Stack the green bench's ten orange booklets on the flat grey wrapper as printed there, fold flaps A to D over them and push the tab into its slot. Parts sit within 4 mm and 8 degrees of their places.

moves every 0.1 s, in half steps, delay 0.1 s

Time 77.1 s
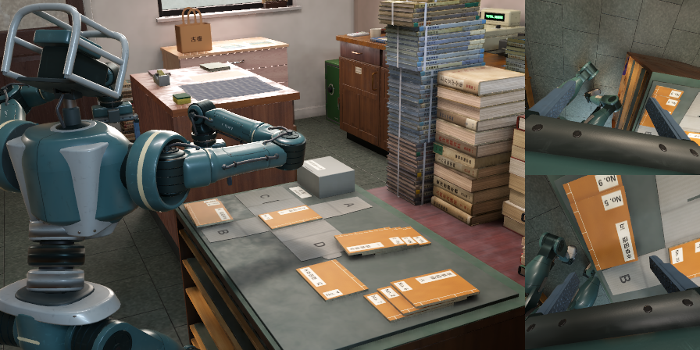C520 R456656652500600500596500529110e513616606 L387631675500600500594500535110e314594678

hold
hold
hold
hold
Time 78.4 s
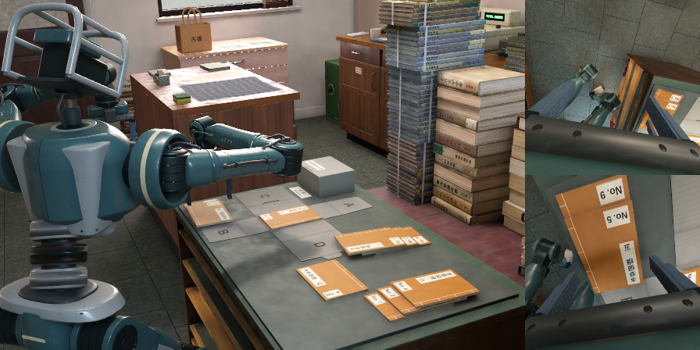C520 R456673658500600500596500529110e511625607 L386631675500600500593500536110e313594677

R500514502
hold
R500500500
hold
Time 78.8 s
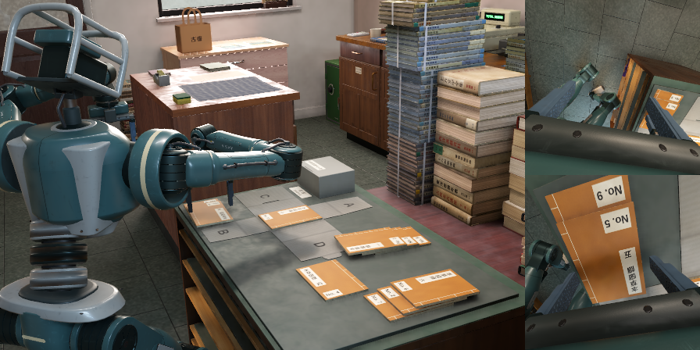C520 R456676658500600500596500530110e511626607 L386631675500600500593500536110e313594677

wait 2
R496502501
R494506501500498500500
R492508501
R492508501500498500500
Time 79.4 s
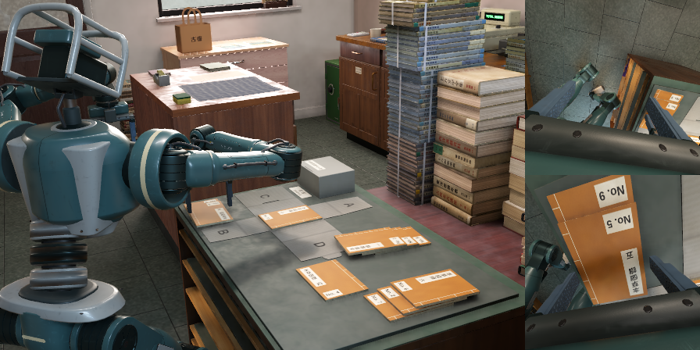C520 R455677658500600500595500530110e511626608 L386631675500600500593500536110e313594677

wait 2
R500500500
hold
R500502500
R500506500
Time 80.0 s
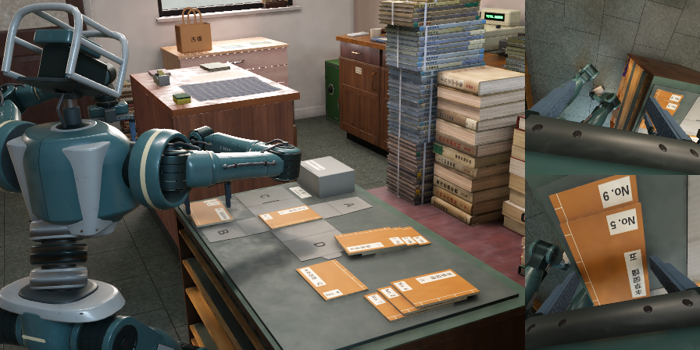C520 R455678658500600500595500531110e510627608 L386631675500600500593500536110e313594677

R500512500
R500516500
R500514500
hold
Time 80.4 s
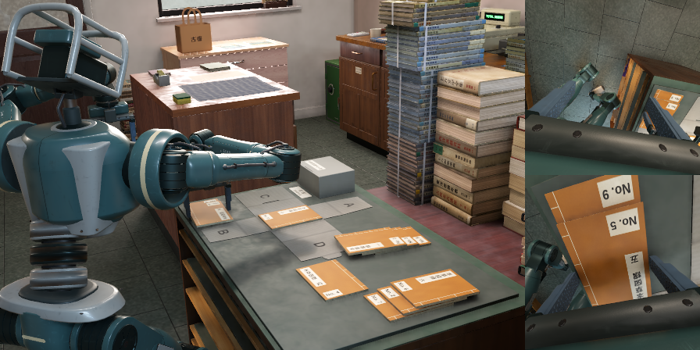C520 R455680658500600500595500531110e510628608 L386631675500600500593500536110e313594677

R500502500
R500500500500498500492
hold
hold
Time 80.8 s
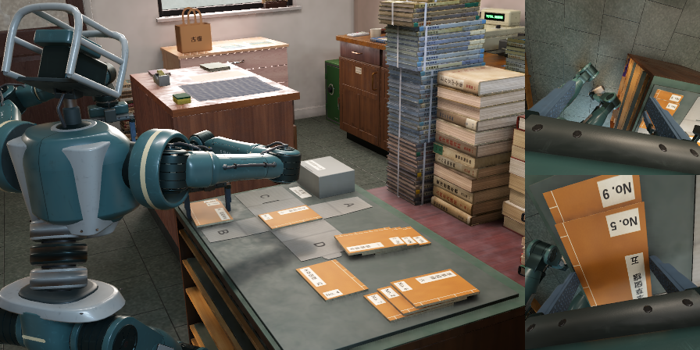C520 R455681658500600500595500532108e510628608 L386631675500600500593500536110e313594677

hold
hold
hold
R500486500
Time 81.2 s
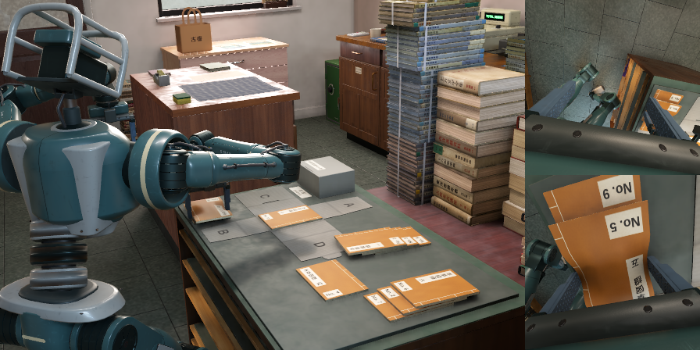C520 R455681658500600500595500532103e510628608 L386631675500600500593500536110e313594677

R505474497
R522466477
R544468452
R561478431
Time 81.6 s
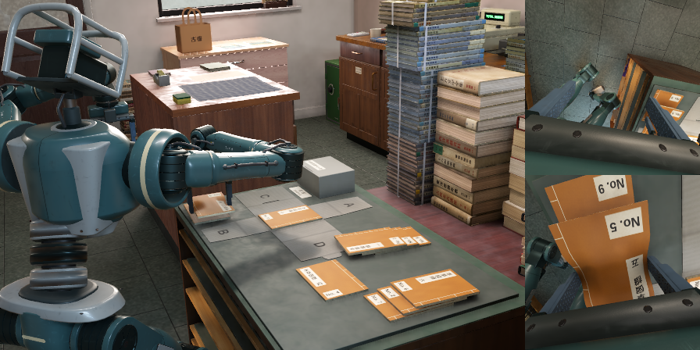C520 R459674653500600500595500532103e514625602 L386631675500600500593500536110e313594677

R571492420
R574498416498498500500
R574498414
R574498414
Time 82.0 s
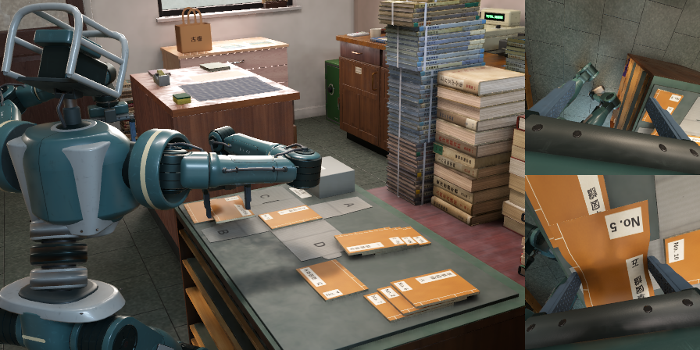C520 R475673636500600500595500533103e523622578 L386631675500600500593500536110e313594677

R574498414500498502500
R574498414
R572498412
R571498412
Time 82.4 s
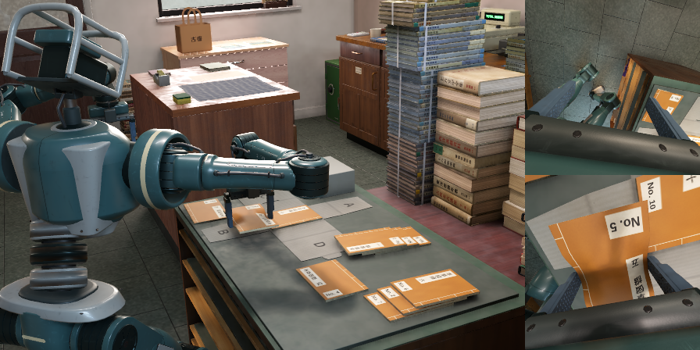C520 R491673617499600501594500534103e522615548 L386631675500600500593500536110e313594677

R571498412498498500500
R569498412e449468387
R567498409e439472395
R567498409e434474405
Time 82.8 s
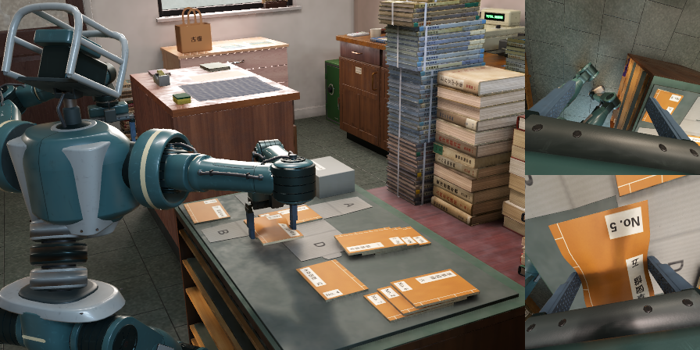C520 R506672597500600500594500535103e511608523 L386631675500600500593500536110e313594677

R567498407500498500500e432474420
R565498409e432476431
R563498407e436480443
R563500407e441486452
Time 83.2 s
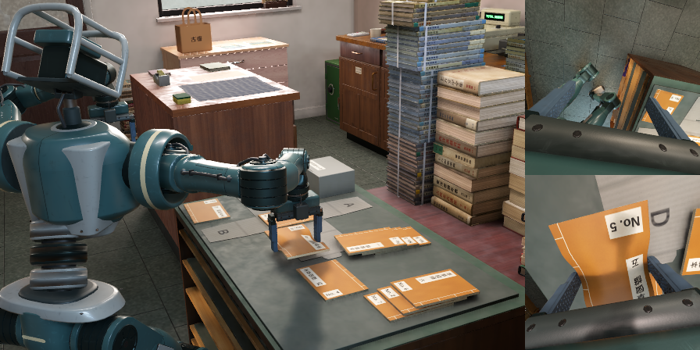C520 R520672577499600500594500535103e496603507 L386631675500600500593500536110e313594677

R561504408500498498500e447492461
R558512414e458494471
R553518423498498500500e476498484
R535520447e489504492
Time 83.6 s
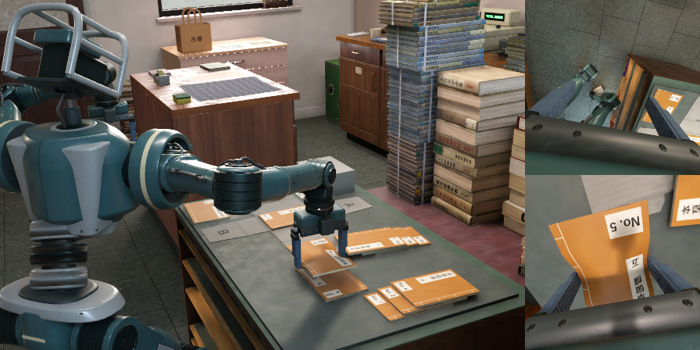C520 R532674558500600500593500536103e487602501 L386631675500600500593500536110e313594677

R518518473
R508510489
hold
hold
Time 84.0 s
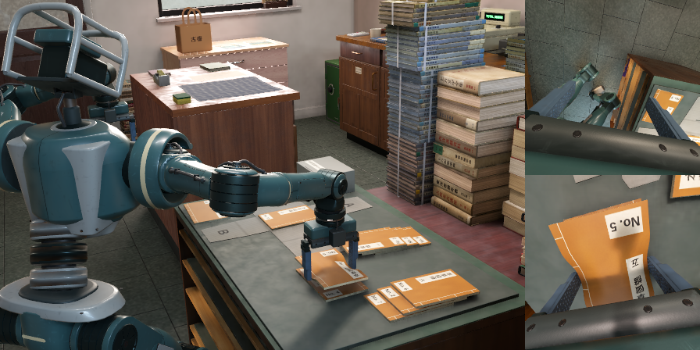C520 R535677555500600500593500537103e487602501 L386631675500600500593500536110e313594677

R500500500
R500502500
R500508500
R500514500
R500516500
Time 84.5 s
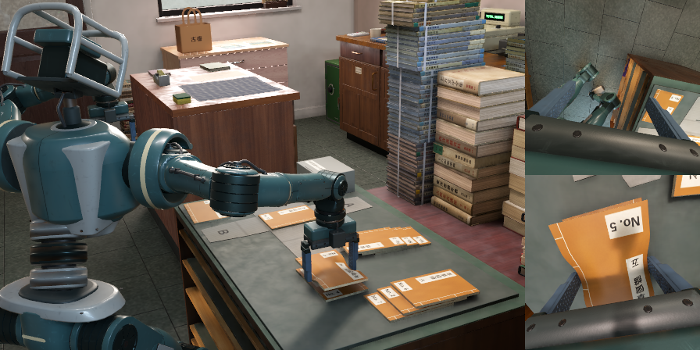C520 R535678555500600500593500537103e487602501 L386631675500600500593500536110e313594677

R500516500500498500507
hold
hold
hold
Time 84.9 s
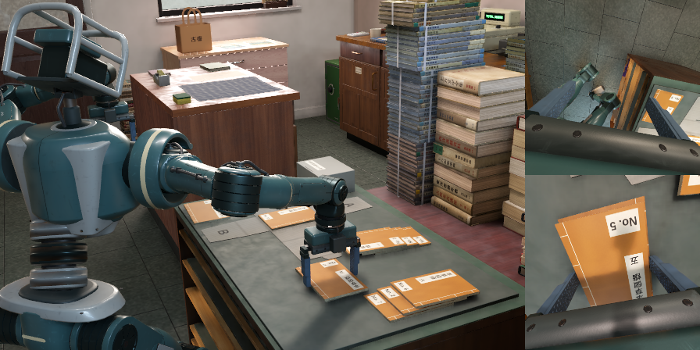C520 R535680555500600500593500537110e488602501 L386631675500600500593500536110e313594677

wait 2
R500488502
R497476506
R482468524
R466470547500502500500
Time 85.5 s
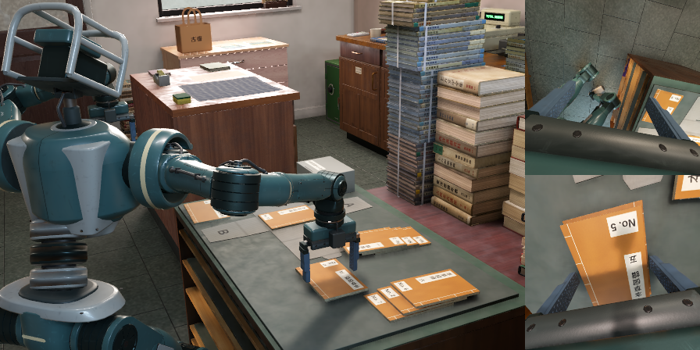C520 R533676557500600500593500537110e487601501 L386631675500600500593500536110e313594677

R452482571e522504514
R444494584500502500500e537510524
R439500592e548512532
R437502591
